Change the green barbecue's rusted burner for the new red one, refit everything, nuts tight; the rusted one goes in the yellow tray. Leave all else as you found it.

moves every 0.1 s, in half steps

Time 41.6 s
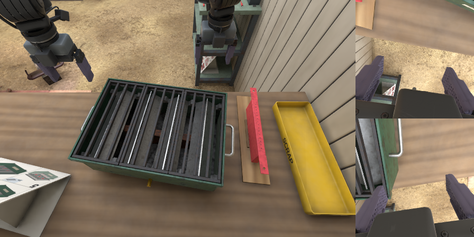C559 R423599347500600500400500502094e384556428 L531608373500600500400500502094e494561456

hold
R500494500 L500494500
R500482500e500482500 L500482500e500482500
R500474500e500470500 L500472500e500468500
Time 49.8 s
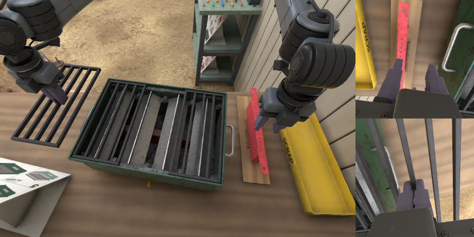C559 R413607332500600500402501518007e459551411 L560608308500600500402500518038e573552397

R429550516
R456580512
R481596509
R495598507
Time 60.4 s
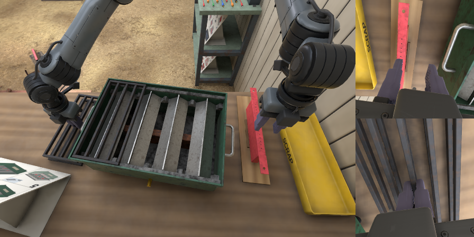C559 R405652336500600501402500519007e460554393 L561608308500600500402500518038e573552397

R498522499
R499522497500500500519
R500514500
R501502498
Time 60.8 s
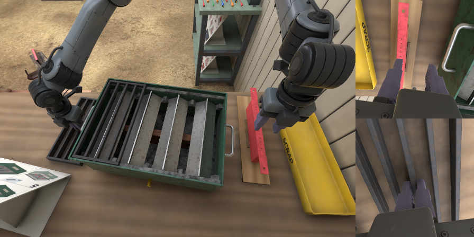C559 R404656335500600501402500519017e458555391 L560608308500600500402500518038e573552397

R500500500
hold
hold
hold
hold
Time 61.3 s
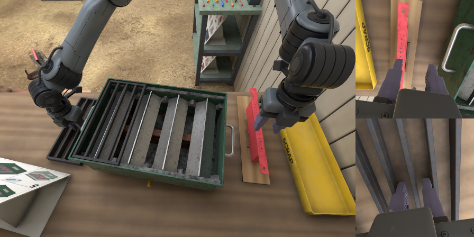C559 R404656335500600501402500519026e458555391 L560608308500600500402500518038e573552397

R500480500
R500456500
R500434500
R500416500
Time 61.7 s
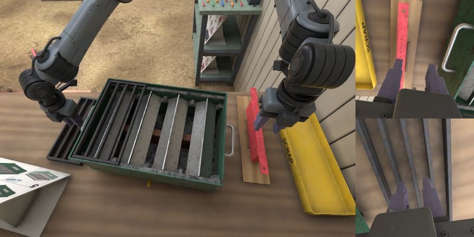C559 R404645335500600500402500519026e461554395 L560608308500600500402500518038e573552397

R501406498
R500402496
R497402486
R496404477
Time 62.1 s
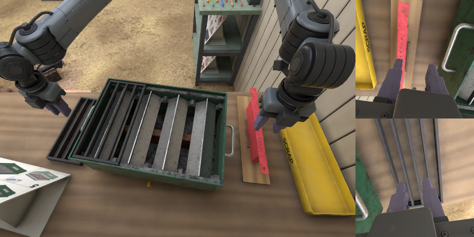C559 R404623333500600500402500518026e461553402 L560608308500600500402500518038e573552397

R506406470
R520412467
R548434463
R572458462
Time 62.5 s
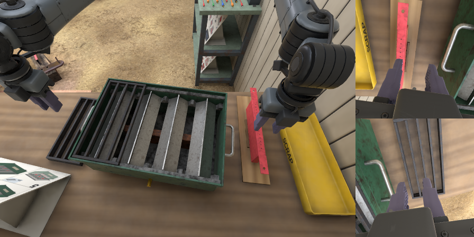C559 R412606326499600500402499518026e453553405 L560608307500600500402500518038e573552397

R588482465
R594494465
R596500466
R594502465
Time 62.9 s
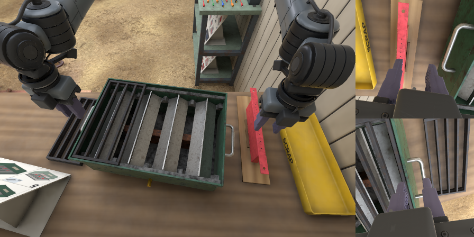C559 R432605318499600501402499519026e446553407 L560608308500600500402500518038e573552397

R589502467
R582500469
R564500476
R543500485499500497500
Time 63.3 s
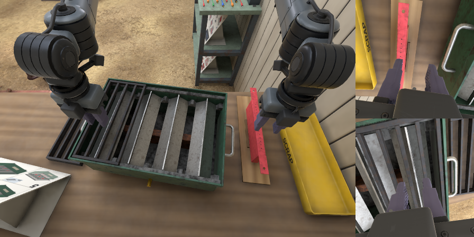C559 R448605312500600501402499518026e441554402 L560608307500600500402500518038e573552397

R522500494
hold
hold
hold
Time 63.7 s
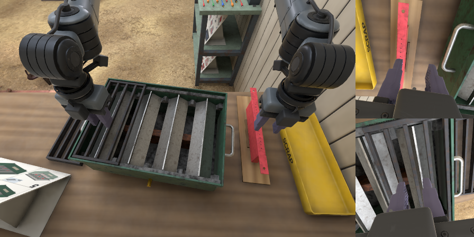C559 R450605312500600500402500518026e442554401 L560608308500600500402500518038e573552397

R501508513
R504516528
R506524539
R507528542499500502500
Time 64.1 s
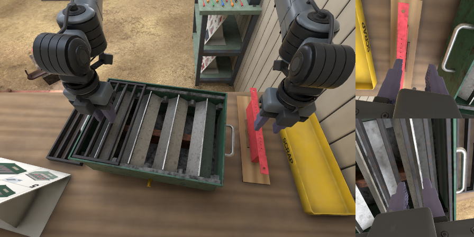C559 R451609318500600500402500519026e442553406 L560608308500600500402500518038e573552397

R505530535
R504530523
R504530510
R503526503500500500474
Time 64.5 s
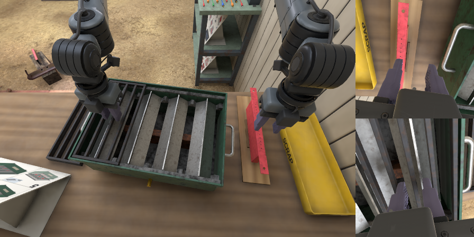C559 R452616323500600500402500519026e443552412 L560608308500600500402500518038e573552397

R500516500
R498506499
hold
hold
